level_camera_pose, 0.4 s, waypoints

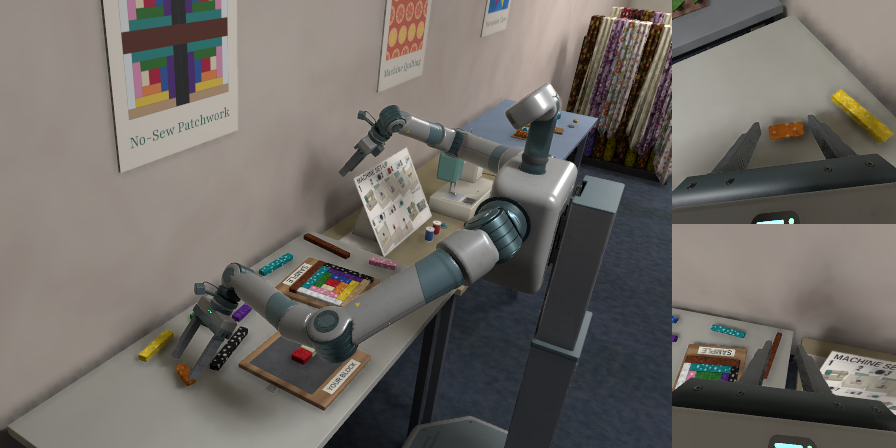R 92 793 1955, -50 82 28, 49 0 87, 45. L -316 1060 1225, -48 79 -37, -61 0 79, 88. Base. Camera 1106, 3 46 89, 100 -7 0
R523698739450582528549500587045 L421765556452579463439500579088 B500500500

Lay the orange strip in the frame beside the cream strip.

L421769556452580463438500579088
